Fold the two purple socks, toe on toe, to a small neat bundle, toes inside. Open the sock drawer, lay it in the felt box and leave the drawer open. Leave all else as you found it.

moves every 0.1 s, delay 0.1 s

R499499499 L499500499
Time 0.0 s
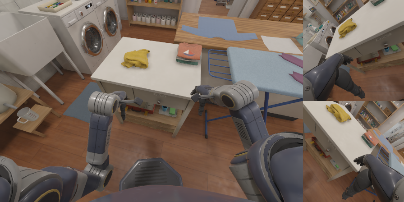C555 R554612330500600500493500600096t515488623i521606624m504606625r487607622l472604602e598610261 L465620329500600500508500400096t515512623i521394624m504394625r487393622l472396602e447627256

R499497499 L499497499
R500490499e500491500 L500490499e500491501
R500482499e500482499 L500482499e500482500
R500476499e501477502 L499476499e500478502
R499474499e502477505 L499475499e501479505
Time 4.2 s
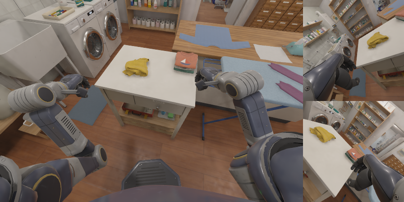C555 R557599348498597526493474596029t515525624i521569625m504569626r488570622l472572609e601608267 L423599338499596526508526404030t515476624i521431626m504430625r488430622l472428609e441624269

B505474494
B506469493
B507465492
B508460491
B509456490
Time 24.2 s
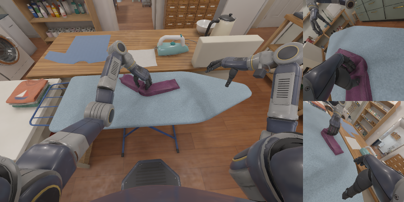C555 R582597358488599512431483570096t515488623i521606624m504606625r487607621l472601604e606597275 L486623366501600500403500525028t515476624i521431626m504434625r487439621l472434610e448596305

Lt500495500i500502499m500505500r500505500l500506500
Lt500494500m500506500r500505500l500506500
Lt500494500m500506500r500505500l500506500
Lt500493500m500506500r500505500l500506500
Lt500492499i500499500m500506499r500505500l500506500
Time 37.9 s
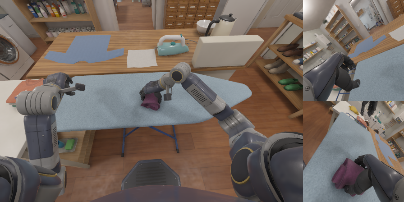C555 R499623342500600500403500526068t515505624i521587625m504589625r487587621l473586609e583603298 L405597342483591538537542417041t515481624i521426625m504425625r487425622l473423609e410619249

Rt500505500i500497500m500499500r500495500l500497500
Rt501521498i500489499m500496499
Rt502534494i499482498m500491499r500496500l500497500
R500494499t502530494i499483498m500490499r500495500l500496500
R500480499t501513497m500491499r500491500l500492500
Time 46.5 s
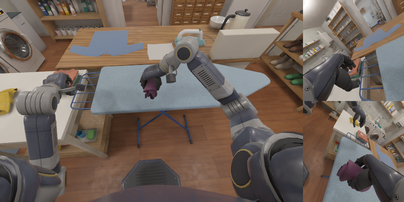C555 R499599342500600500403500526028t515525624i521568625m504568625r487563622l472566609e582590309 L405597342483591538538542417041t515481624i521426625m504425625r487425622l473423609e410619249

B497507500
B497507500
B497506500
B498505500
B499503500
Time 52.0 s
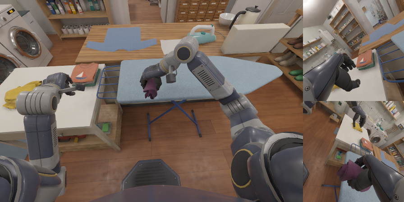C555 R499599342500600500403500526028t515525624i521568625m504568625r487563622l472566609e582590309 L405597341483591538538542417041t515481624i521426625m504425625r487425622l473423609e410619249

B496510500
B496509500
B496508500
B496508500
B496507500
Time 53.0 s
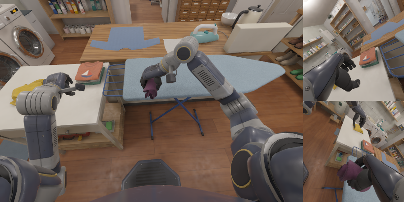C555 R499599342500600500403500526028t515525624i521568625m504568625r487563622l472566609e582590309 L405597342483591538538542417041t515481624i521426625m504425625r487425622l473423609e410619249

hold
B499502500
B498503500
B497505500
B497506500
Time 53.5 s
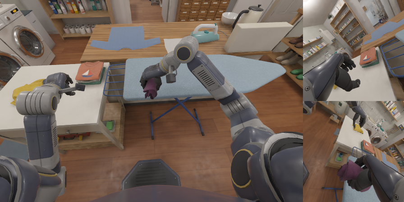C555 R499599341500600500403500526028t515525624i521568625m504568625r487563622l472566609e582590309 L405597341483591538537542417041t515481624i521426625m504425625r487425622l473423609e410619249

B497507500
B497508500
B496508500
B496509499
B496509500
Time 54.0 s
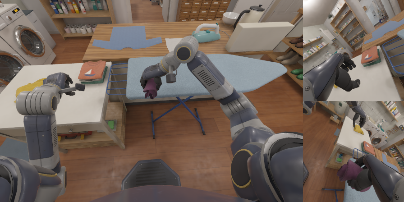C555 R499599342500600500403500526028t515525624i521568625m504568625r487563622l472566609e582590308 L405597341483591538538542417041t515481624i521426625m504425625r487425622l473423609e410619249

B496509500
B495509500
B496508500
B496507500
B497507500
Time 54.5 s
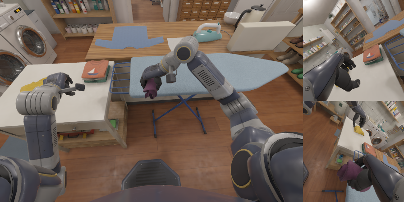C555 R499599342500600500403500526028t515525624i521568625m504568625r487563622l472566609e583590309 L405597342483591538538542417041t515481624i521426625m504425625r487425622l473423609e411619249

B497506500
B498505500
hold
B500502500
hold
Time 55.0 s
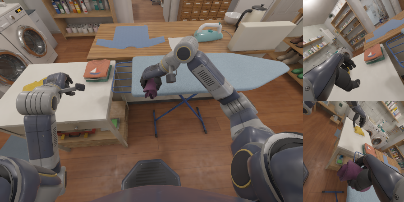C555 R499599342500600500403500526028t515525624i521568625m504568625r487563622l472566609e583590309 L405597342483591538538542417041t515481624i521426625m504425625r487425622l473423609e410619249

B499501499
hold
B499502500
B499503501
B498504500
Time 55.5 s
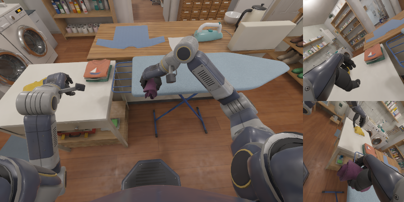C555 R499599342500600500403500526028t515525624i521568625m504568625r487563622l472566609e582590309 L405597341483591538537542417041t515481624i521426625m504425625r487425622l473423609e410619249

B498505500
B497506500
B497506500
B497507500
B496507500
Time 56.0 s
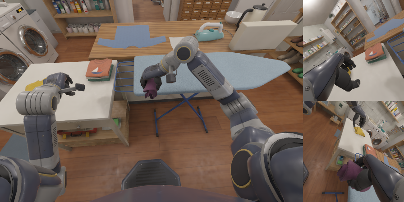C555 R499599342500600500403500526028t515525624i521568625m504568625r487563622l472566609e583590309 L405597341483591538538542417041t515481624i521426625m504425625r487425622l473423609e411619249

B496508500
B496509500
B496510499
B495510499
B495511500
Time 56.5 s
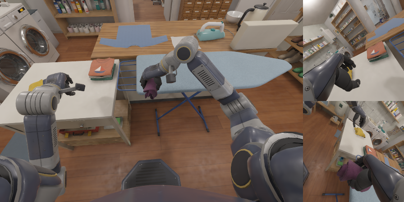C555 R499599342500600500403500526028t515525624i521568625m504568625r487563622l472566609e582590309 L405597341483591538537542417041t515481624i521426625m504425625r487425622l473423609e410619249

B495512500
B494512500
B494512500
B494513500
B494514500
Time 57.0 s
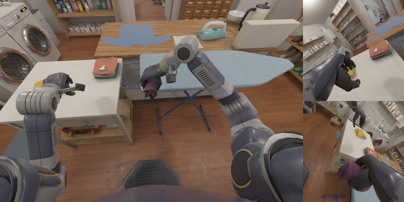C555 R499599342500600500403500526028t515525624i521568625m504568625r487563622l472566609e583590309 L405597341483591538538542417041t515481624i521426625m504425625r487425622l473423609e411619249

B493514500
B493514500
B493514499
B493515499
B493515500
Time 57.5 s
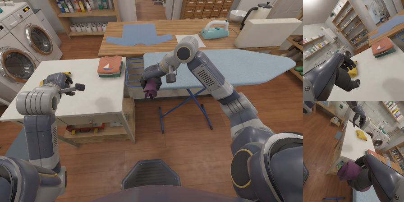C555 R499599342500600500403500526028t515525624i521568625m504568625r487563622l472566609e583590309 L405597341483591538538542417041t515481624i521426625m504425625r487425622l473423609e411619249

B493515500
B493515500
B493516500
B493516500
B493516500
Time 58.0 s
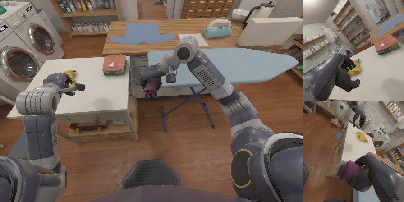C555 R499599342500600500403500526028t515525624i521568625m504568625r487563622l472566609e583590309 L405597341483591538537542417041t515481624i521426625m504425625r487425622l473423609e411619249

B493516500
B492516499
B492515499
B493515500
B493515500
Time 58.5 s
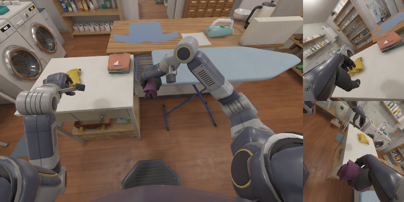C555 R499599342500600500403500526028t515525624i521568625m504568625r487563622l472566609e582590309 L405597341483591538538542417041t515481624i521426625m504425625r487425622l473423609e410619249

B493515500
B493515500
B493515500
B493515500
B494514500
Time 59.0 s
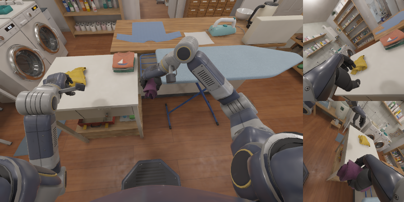C555 R499599342500600500403500526028t515525624i521568625m504568625r487563622l472566609e583590309 L405597341483591538538542417041t515481624i521426625m504425625r487425622l473423609e411619249

B494513500
B494513499
B494513499
B494513500
B494512500
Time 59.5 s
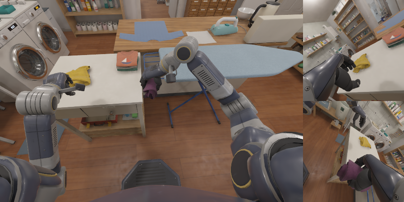C555 R499599342500600500403500526028t515525624i521568625m504568625r487563622l472566609e583590309 L405597341483591538537542417041t515481624i521426625m504425625r487425622l473423609e411619249

B495511500
B495510500
B495510500
B495510500
B496509500
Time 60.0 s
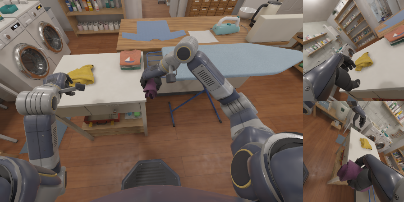C555 R499599342500600500403500526028t515525624i521568625m504568625r487563622l472566609e583590309 L405597341483591538537542417041t515481624i521426625m504425625r487425622l473423609e411619249

B497508500
B497507500
B497507500
B497506500
B497505500
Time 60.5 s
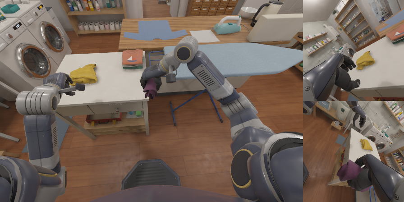C555 R499599342500600500403500526028t515525624i521568625m504568625r487563622l472566609e582590309 L405597341483591538537542417041t515481624i521426625m504425625r487425622l473423609e410619249

B498504500
B498504500
hold
B499502499
hold
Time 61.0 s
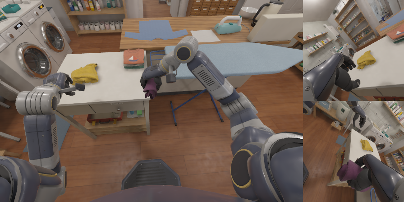C555 R499599342500600500403500526028t515525624i521568625m504568625r487563622l472566609e582590309 L405597342483591538538542417041t515481624i521426625m504425625r487425622l473423609e410619249

hold
hold
hold
Le506503503
Le516507507
Le521509509
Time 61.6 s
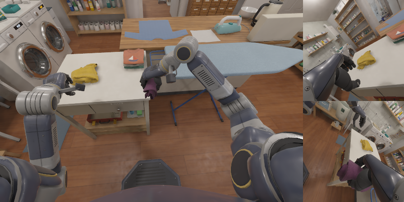C555 R499599342500600500403500526028t515525624i521568625m504568625r487563622l472566609e582590309 L405597341483591538537542417041t515481624i521426625m504425625r487425622l473423609e411620249

Le521508510
Le520507509
Le519506508
Le518504508
Le517504508
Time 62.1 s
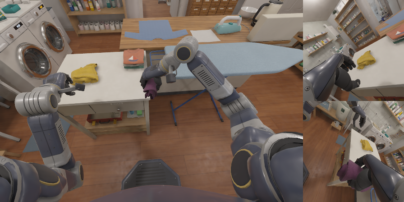C555 R499599342500600500403500526028t515525624i521568625m504568625r487563622l472566609e582590309 L405597341483591538537542417041t515481624i521426625m504425625r487425622l473423609e422624254

Le515503507
L503505498t500501500i500499500m500499500r500499500l500499500e519504500
L512524496
L520541494
L524546493
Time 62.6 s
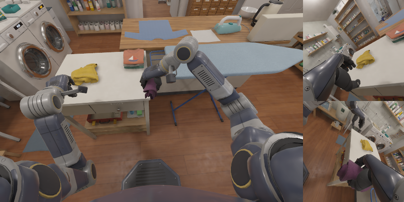C555 R499599342500600500403500526028t515525624i521568625m504568625r487563622l472566609e582590309 L406599341483591538538542417041t515481624i521425625m504425625r487425622l473423609e434627252

L524547493501501501500
L524548494503502501500
L523548494506503501500
L523547493510505502500
L523546492515508504500
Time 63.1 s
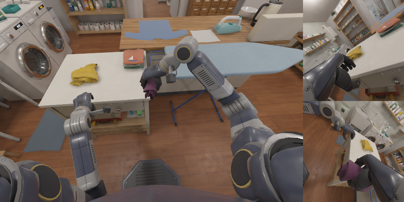C555 R499599342500600500403500526028t515525624i521568625m504568625r487563622l472566609e582590309 L420628338483589543535546418042t515482624i521425625m504424625r487425622l473422609e458625226

L522545491519509504500
L519545491520509505500
L518546492521510506500e463499483
L518545492522511505500
L519542493521511504500
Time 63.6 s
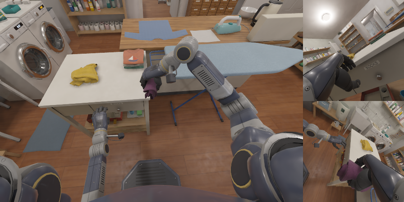C555 R499599342500600500403500525028t515525624i521568625m504568625r487563622l472566609e582590309 L432654335485568572516573434042t515482624i521425625m504424625r487425622l473422609e454619207

L519540494519509504500
L514527495513506503500
L506510497
L501501499
hold
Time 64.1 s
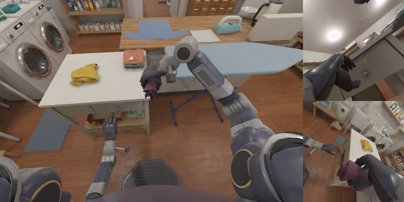C555 R499599342500600500403500526028t515525624i521568625m504568625r487563622l472566609e582590309 L440669333493545589504589455042t515482624i521425625m504424625r487425622l473422609e448623216

L500500500
L499504511
L499510526
L499513535
L499513535
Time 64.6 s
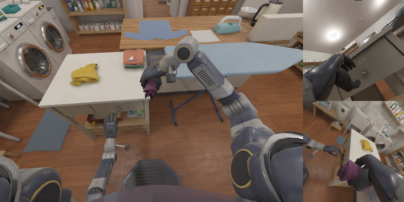C555 R499599342500600500403500526028t515525624i521568625m504568625r487563622l472566609e582590309 L439671337493545589504589455042t515482624i521425625m504424625r487425622l473422609e447625222

L499510530
L499506523
L498503519
L498502517
L499501511
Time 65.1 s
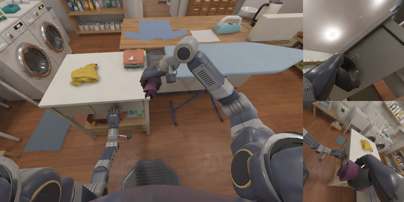C555 R499599342500600500403500526028t515525624i521568625m504568625r487563622l472566609e582590309 L439677354493545589504589455042t515482624i521425625m504424625r487425622l473422609e446628239

L500500505
hold
Li500496501
Lt500499500i500499501m500500501r500502500l500502500
Lt500495501i500503501m500504501r500506500l500505500
Lt500495500i500503500l500505500
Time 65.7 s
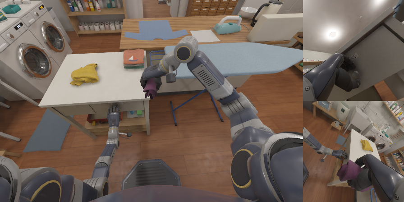C555 R499599342500600500403500526028t515525624i521568625m504568625r487563622l472566609e582590309 L439677357493545589504589455039t515482624i521428625m504427625r487425622l473423609e446629242

Lt500495500i500504500m500505500r500506500l500505500
Lt500495499i500504500m500504500r500506500l500505500
Lt500496500m500504501r500506500l500505500
Lt500501500i500503501m500504501r500506500l500505500
Li500503500m500504500r500506500l500505500
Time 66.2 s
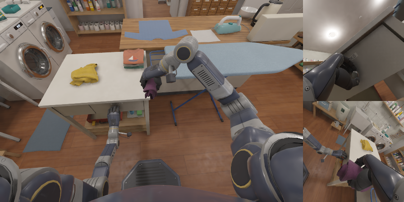C555 R499599342500600500403500526028t515525624i521568625m504568625r487563622l472566609e582590309 L439677357493545589504589455025t515475624i521436625m504435625r487435622l473431609e446629242

Li500504500m500505500r500506500l500505500
Li500504500m500505500r500506500l500505500
Li500504500m500505500r500506500l500505500
Li500504500m500505500r500506499l500505500
Li500504500m500505500l500505500
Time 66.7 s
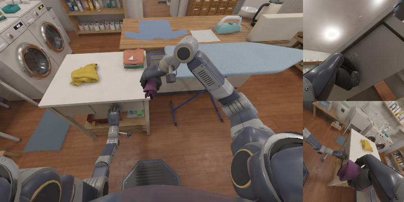C555 R499599342500600500403500526028t515525624i521568625m504568625r487563622l472566609e582590309 L438677357493546589504589455020t515477624i521442625m504443625r487444622l472439609e446629242

Li500505500m500505500l500505500
Lt501488498i500504498m500502498r501502500l500505500
Lt502474493i499511495m500505497
L500500498t504462485i499518491m500509494
L500499490t504463484i499520490m501511494
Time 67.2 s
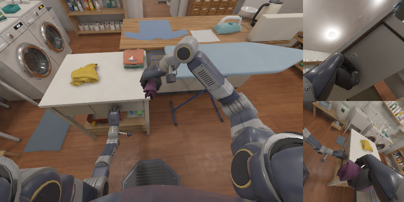C555 R499599342500600500403500526028t515525624i521568625m504568625r487563622l472566609e582590309 L439677357493546589504589454013t515473624i521444625m504446625r488449621l472447609e446629242

L501498479t504463484i498523489m501513493r500502500l500503500
L502496468t503465485m501514493
L502496460501500500500i498524489
L502497455m504512494
L502497453
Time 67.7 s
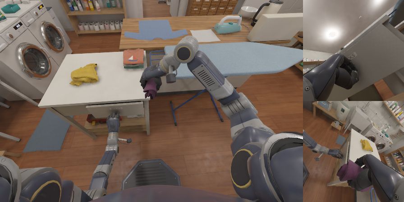C555 R499599341500600500403500526028t515525624i521568625m504568625r487563622l472566609e582590308 L440678345493546588503589454009t515470624i521445625m501448625r488452621l472450609e447628231

L502497451
L502497451
L502497451
L502497450
L502497450
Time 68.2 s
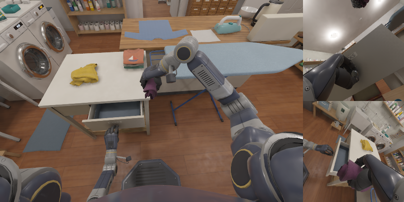C555 R499599342500600500403500526028t515525624i521568625m504568625r487563622l472566609e582590309 L442678319494546588503589454010t515470624i522445626m503447625r488452621l472450609e448622212

L502497451
L501497453
L501497455
L500497460
L500497467
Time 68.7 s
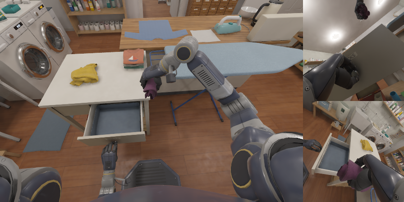C555 R499599342500600500403500526028t515525624i521568625m504568625r487563622l472566609e582590309 L444678294494546589503589454009t516471624i522445626m503447625r488452621l472450609e449614198

L499497479
hold
L497497498
hold
Lt502467487i497521490m502511494
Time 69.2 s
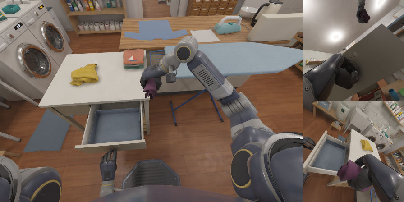C555 R499599342500600500403500526028t515525624i521568625m504568625r487563622l472566609e582590309 L444678285494546589503589454009t516471624i522445626m503448625r488452621l472450609e449611195

R486508495500497500500 Lt500485495i498510496m501505497
R468519491500493500500 Lt500501500i499500500m499500500
R458525489500491500500m500501500 Lt500501500i499498500m499498500r500498500l500498500
R456526488501490500500 Lt500502500i500497500m500497500r500496500l500496500
R456527488501490500500e473505506 L498499497t499502500i500496500m500495500r500495500l499495500
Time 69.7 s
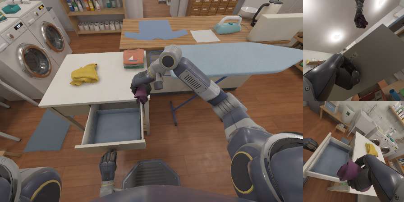C555 R485608339500600499401500515028t515525624i521568625m504569625r487563622l472566609e575592311 L444677285493546589504589455015t517475624i522443626m503446625r488451621l472449609e449611195

R457527488500490501500e473503506 L500499495t499506500i500488500m500487500r500487500l499487500
R458527488500491501500 L501500492t499514499i500482499m500479500r500476501l500478500
R459528489501491501500 L500500491t499512500i499482500m501484500r500481501l500478501
R463532490501493501500 L499500487t499505500i499489500m501488500r500489500l500486500
R468536491500495500500 L498500483r500492499l501492499
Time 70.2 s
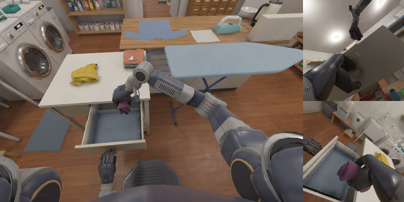C555 R461624333500600500400500497028t515525624i521568625m504569625r487563622l472566609e559595314 L444677282493545589504589455049t515488624i521422626m503425625r488427622l471424610e449610194

R474540492500497500500 L494499482t500498500
R478544494501498501500e484511492 L488497482l501497500
R482546495e487512491 L479495484
R486545496e488512489 L468493488
R491544497e489512489 L460491492
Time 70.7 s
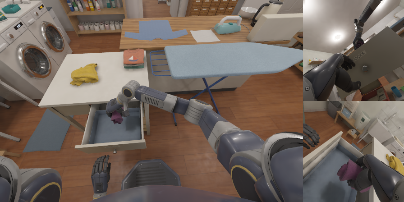C555 R448648329500600500400500492028t515525624i521568625m504569625r487563622l472566609e547600310 L436676273493545589504589455050t515486624i521420626m504421625r488420621l472418609e447607191

R495542498e491511489 L455489494
R498538499e493510490 L453488496
R499535499e493508491 L454488496
R501531500 L468492497
R501526500 L487496499
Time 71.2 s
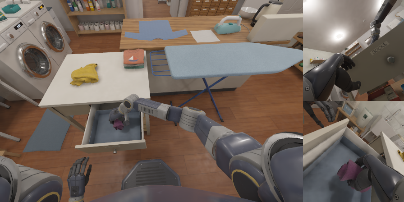C555 R446670329500600500400500492028t515525624i521568625m504569625r487563622l472566609e542606305 L411670270494546589504589455050t515486624i521420626m504421625r488420621l472418609e436604189

R501524499
R501521499
R501514499
hold
R501500500
